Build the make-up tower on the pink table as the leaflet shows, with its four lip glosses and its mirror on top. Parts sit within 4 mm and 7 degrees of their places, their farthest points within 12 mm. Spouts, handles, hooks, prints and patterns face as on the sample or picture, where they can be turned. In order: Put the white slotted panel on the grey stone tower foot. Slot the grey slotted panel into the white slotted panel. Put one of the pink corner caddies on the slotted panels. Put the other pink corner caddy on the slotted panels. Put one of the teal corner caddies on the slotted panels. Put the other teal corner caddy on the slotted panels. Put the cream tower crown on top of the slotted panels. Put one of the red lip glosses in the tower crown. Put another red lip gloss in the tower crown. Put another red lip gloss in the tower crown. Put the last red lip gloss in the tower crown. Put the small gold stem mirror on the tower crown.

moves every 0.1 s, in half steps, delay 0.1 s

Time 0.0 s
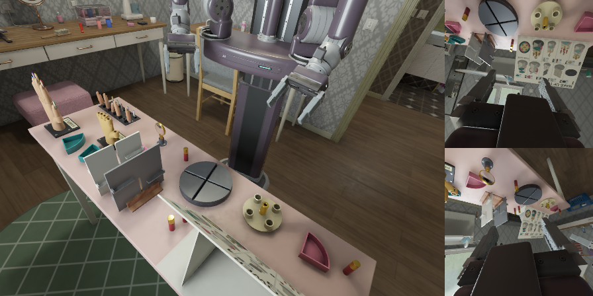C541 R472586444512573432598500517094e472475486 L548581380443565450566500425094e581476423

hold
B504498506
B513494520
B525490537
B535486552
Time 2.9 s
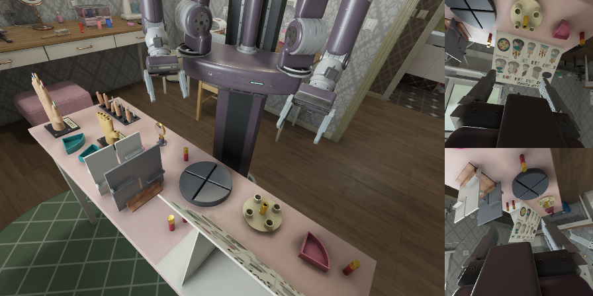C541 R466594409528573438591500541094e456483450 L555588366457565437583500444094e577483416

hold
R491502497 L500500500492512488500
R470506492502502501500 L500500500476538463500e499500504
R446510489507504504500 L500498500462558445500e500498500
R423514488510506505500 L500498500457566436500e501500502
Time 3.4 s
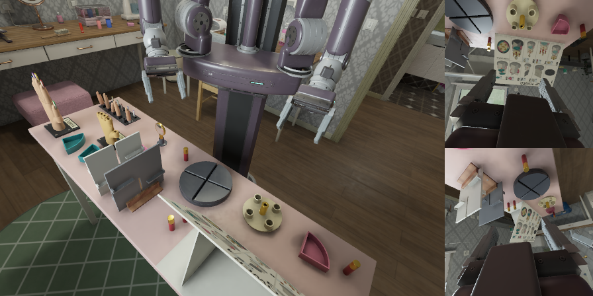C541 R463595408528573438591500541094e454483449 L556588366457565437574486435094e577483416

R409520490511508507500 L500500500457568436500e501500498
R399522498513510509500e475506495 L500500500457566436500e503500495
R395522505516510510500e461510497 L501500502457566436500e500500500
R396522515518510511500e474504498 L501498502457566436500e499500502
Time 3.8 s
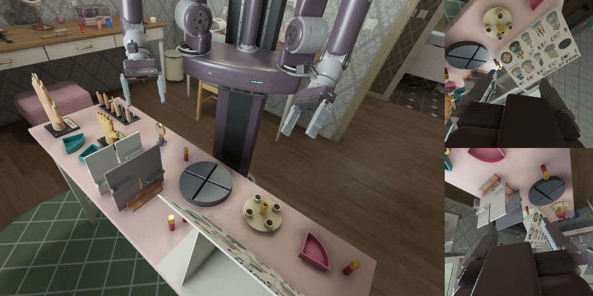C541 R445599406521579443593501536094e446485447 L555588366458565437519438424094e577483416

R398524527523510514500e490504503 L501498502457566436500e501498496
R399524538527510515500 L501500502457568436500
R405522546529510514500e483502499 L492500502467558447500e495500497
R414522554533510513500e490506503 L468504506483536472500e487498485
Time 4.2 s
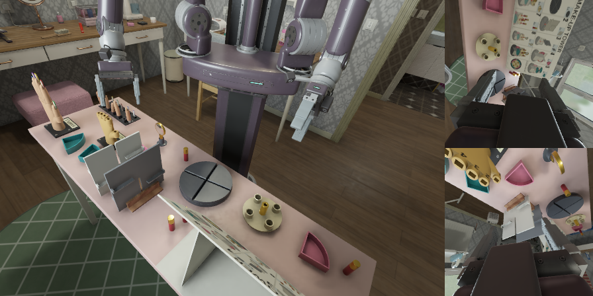C541 R423604411511589456595503531094e440488447 L555588366457565437453425454094e577484416

R424520559535508510500 L444508507497524490500
R431518561536508508500 L421510510503524495500
R440516558535506506500 L404512513505528494500
R451514553531506505500 L396514515505530494500
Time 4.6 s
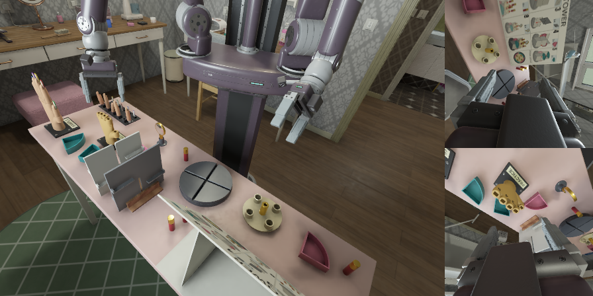C541 R406608423503597478596503526094e433490447 L544590367453567443434430473094e572484414

R464510545526504502500 L394514516504532493500
R478506536521502502500 L394514516502532493500
R487502527515502502500 L394514516501532491500
R495500516509502501500 L396514515501530489500
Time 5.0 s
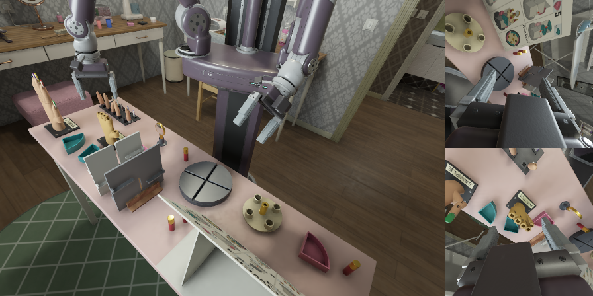C541 R398611432501600496597500524094e427492446 L521593370446572456425435488094e560485412

R499500509 L396514515500530487500
L396514515498530486500
R501498502 L397514513495530485500
L399514512495528483500
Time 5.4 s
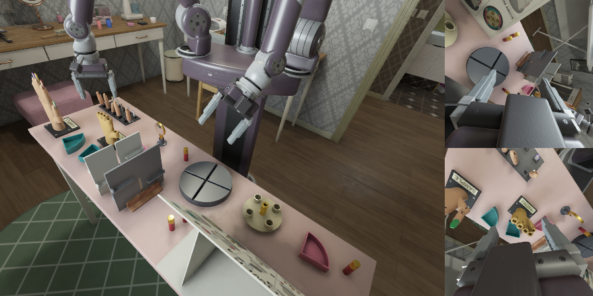C541 R396612434501600500597499523094e427492446 L498597373445577468418444505094e547488412

L399514512492528481500
L397512513490528482500
L399514512490528480460
L402514509487526479460
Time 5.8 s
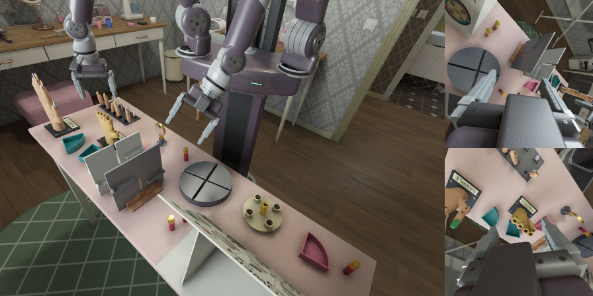C541 R396612434501600500597499523094e427492446 L476600376450583474414457526094e534493413

L404512507483524478466
L406510506481524479500
L408510505481524481500
L408510505481522481500
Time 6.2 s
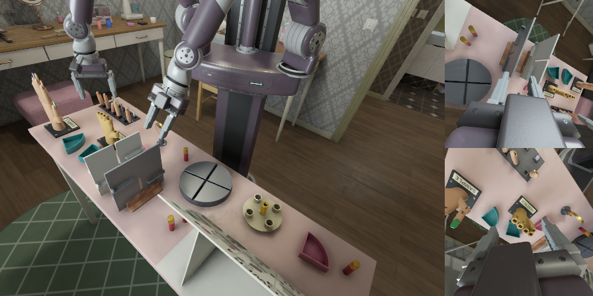C541 R396612434501600500597499523094e427492446 L455603378460588473415475546042e518500414

L416510505480520481500
L428508503481518485500
L444510503486514490500
L465514500492510494500
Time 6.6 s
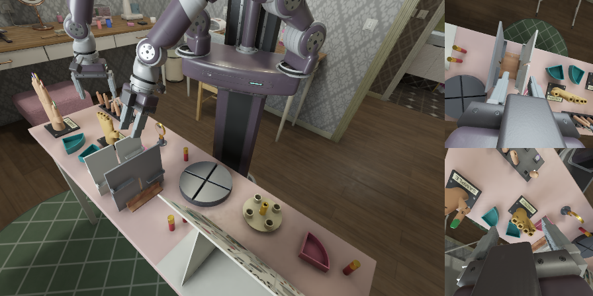C541 R396612434501600500597499523094e427492446 L437606379468589467421494561042e505510417

L483516499495504497500
L495512497
L500508500498500501500
hold
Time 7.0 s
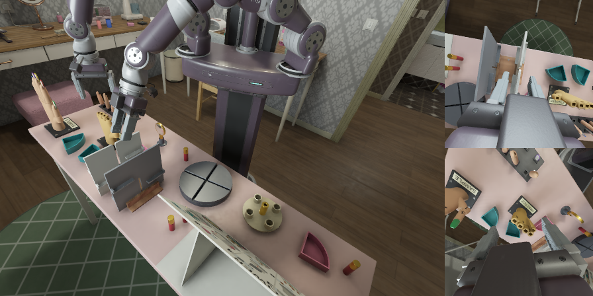C541 R396612434501600500597499523094e427492446 L432610379470589464423500564042e501516417

hold
hold
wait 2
R504496501 L504496501
R505494503
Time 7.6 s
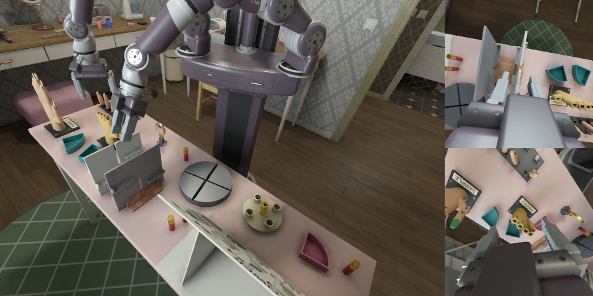C541 R396612434501600500597499523094e427492446 L431610379470588464424500565042e501517417

L505496503
hold
hold
L502516501
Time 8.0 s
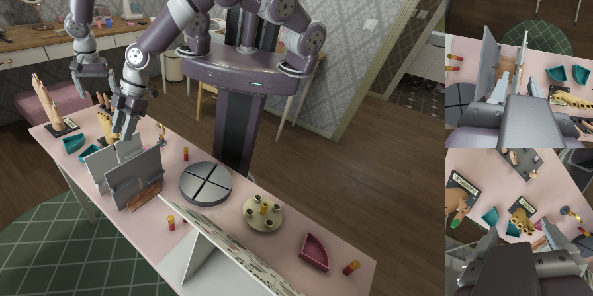C541 R397611434501600500597499523094e427492446 L432610379470588464424500565042e501516417

L501534502
L501546502
L502548501
L503544503
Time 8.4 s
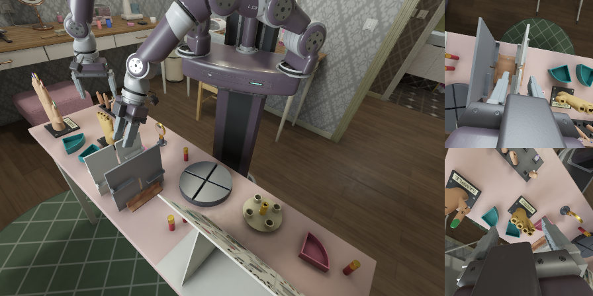C541 R396611434501600500597499523094e427492446 L431618379470588464424500564042e500521417

L502534501
L502522501499500502500
L502512501
L502504501
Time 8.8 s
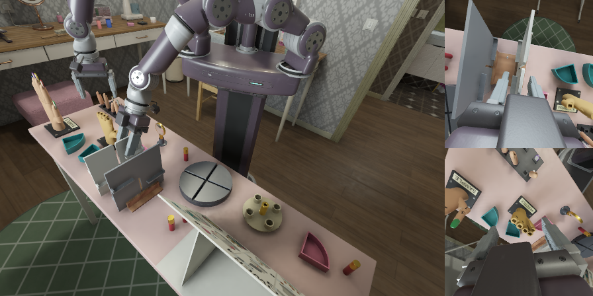C541 R396611434501600500597499523094e427492446 L431625379469588464423500564042e498527416

hold
hold
L502496501500500500460
L503496503500500500460
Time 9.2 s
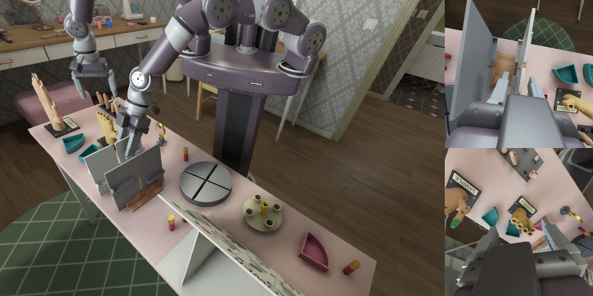C541 R396611434501600500597499523094e427492446 L431625379469588464424500564042e498528416

L503498503500500500460
hold
hold
hold
L502476501
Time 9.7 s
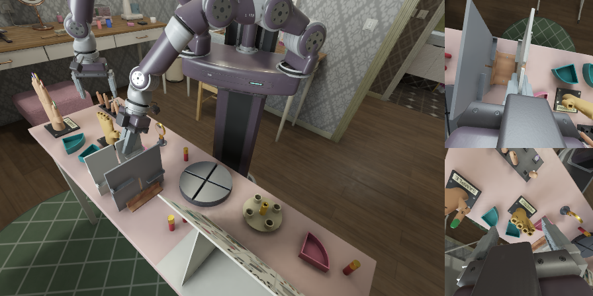C541 R396611434501600500597499523094e427492446 L431625379469588464424500564009e498528417

L504452501
R504498501 L508434506498508492500
L518430517493518485500
L536446537492526481500
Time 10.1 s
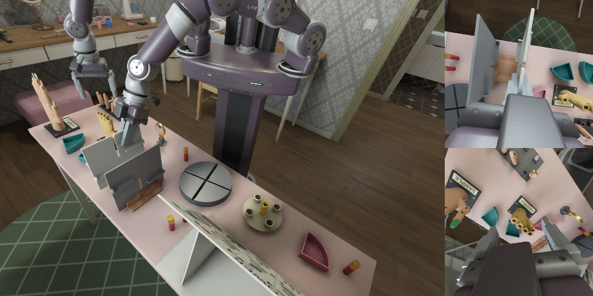C541 R397611434501600500597499523094e427492446 L433616380471589464426503567009e499521417

L556466554494530481500
L569478560496530480500
L575480561498530480500
L580484557500532479500
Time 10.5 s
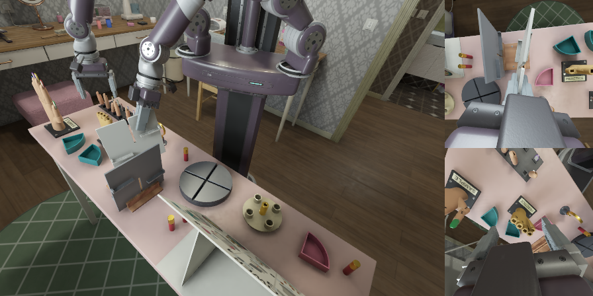C541 R397611434501600500597499523094e427492446 L445609391476591466444515581009e504508422

L584488549501534483500
L590492539504534486500
L592494528507534488500
L592500514509536489500
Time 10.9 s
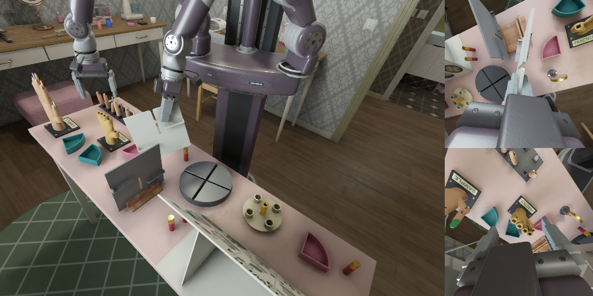C541 R397611434501600500597499523094e427492446 L462607400479594474467519593009e512497426

L588504500508534493500
L570504491508528498500
L555504487508522500500
L544504480506518500500
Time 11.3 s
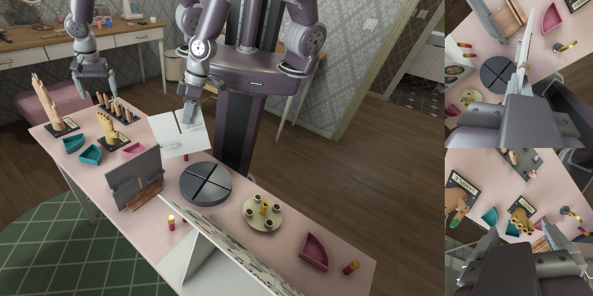C541 R397611434501600500597499523094e427492446 L479608400478596485490513599009e519491421

L544504474507520502500
Re498502499 L552504465510526505500e527498444
L557506455513532509500e545506434
L566508448514534510500e557512426
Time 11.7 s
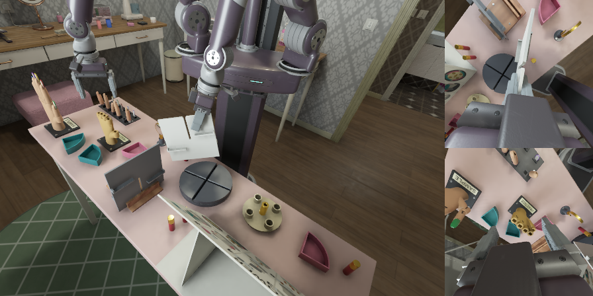C541 R396612434501600500597499523094e426491445 L487610394474596495506507600009e521489411

L558502444512534513500e552512423
R503498501 L546506444509530516500
L537506445507528517500
L530508453505524517500
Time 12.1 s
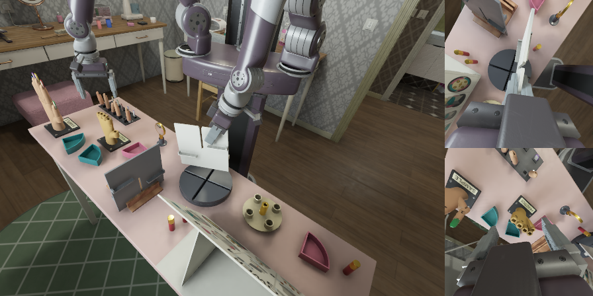C541 R397611434501600500597499523094e427492446 L499612381464592512530500595009e533493395

L524508463502518514500
L517512474501510510500
L510516484500506506500
L505514494
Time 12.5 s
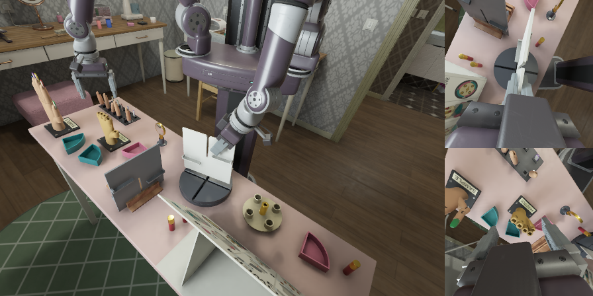C541 R397611434501600500597499523094e427492446 L503615374458589519542500591009e540498385

L502508501500500500500
hold
L502498501
L502496501501500502500
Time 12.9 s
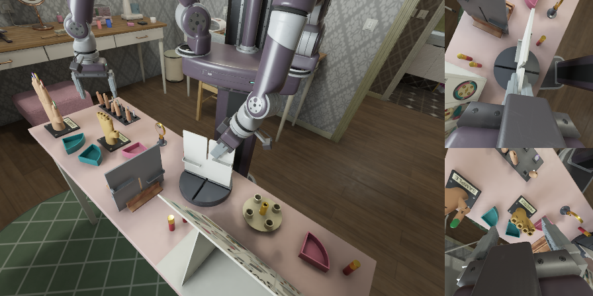C541 R396611434501600500597499523094e427492446 L503617374458589519542500591009e539501383

hold
L502498501
hold
L502500501
L502508501
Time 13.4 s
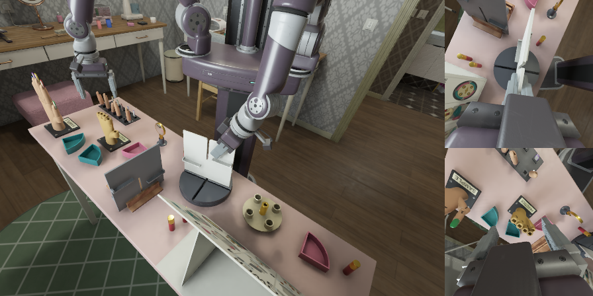C541 R397611434501600500597499523094e427492446 L503617374457588520542500591009e540501383

L502514501
L502514501
L503510501
L502508501
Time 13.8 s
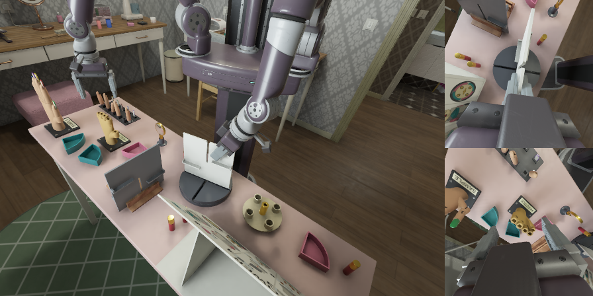C541 R397611434501600500597499523094e427492446 L503620374457588520542500591009e539503381

L502510501
L502514501
L502512501
L502504501
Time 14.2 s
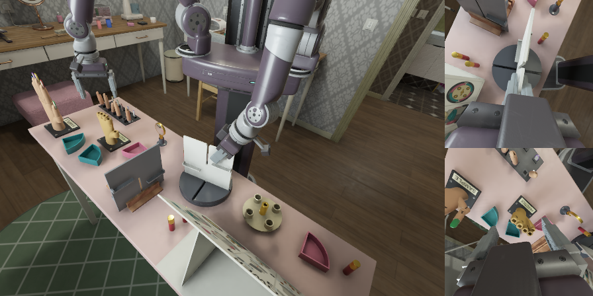C541 R397611434501600500597499523094e427492446 L503622374457588520542500591009e538506380

L502500501
hold
hold
L502500501500502500523
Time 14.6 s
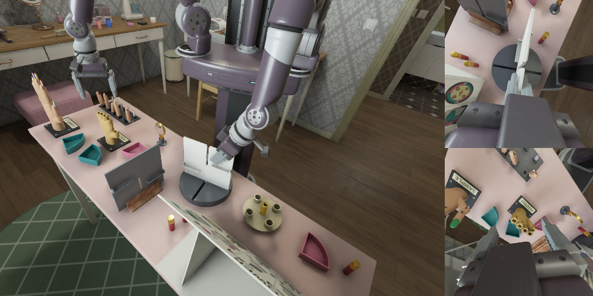C541 R397611434501600500597499523094e427492446 L503623374457588520542500591009e538507380

hold
L501500502500500500500
hold
hold
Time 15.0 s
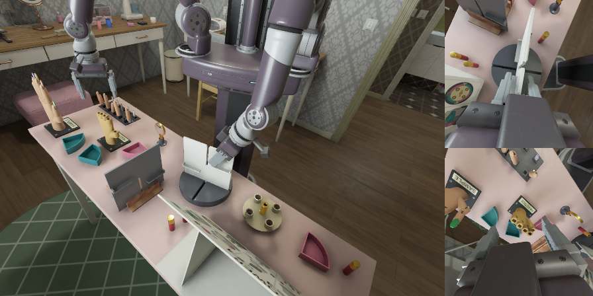C541 R397611434501600500597499523094e427492446 L503623374457588520543500590032e538507380

hold
hold
hold
hold
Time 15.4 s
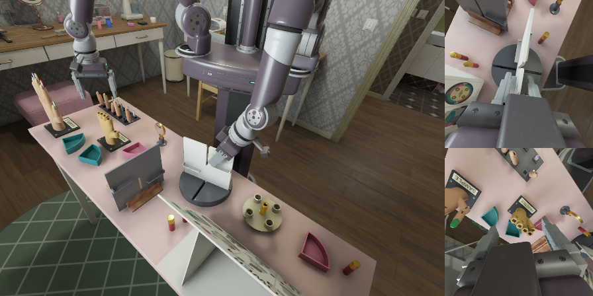C541 R397611434501600500597499523094e427492446 L503623374457588520543500590032e538507380

hold
hold
L502476501
L502450501500498500500
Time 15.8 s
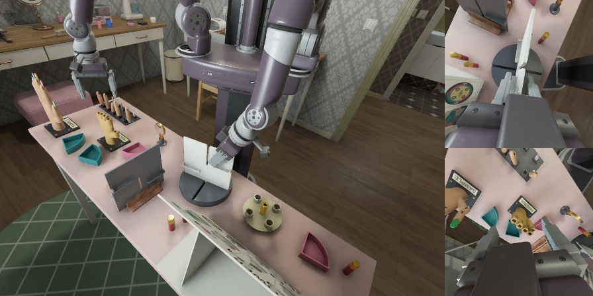C541 R397611434501600500597499523094e427492446 L503623374457588520543500590032e538507380

L502432501501492496500
L502428499502486493500
L492440488501476491500
L480460477500468487500
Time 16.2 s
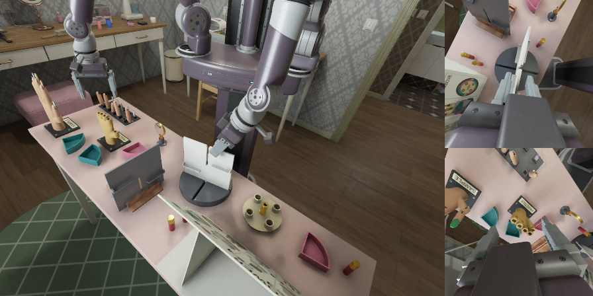C541 R397611434501600500597499523094e427492446 L503611373458589518537499593032e541496386

L467480468498464488500
L455492464499462490510
L451496463498462492500
L450496465498462494500
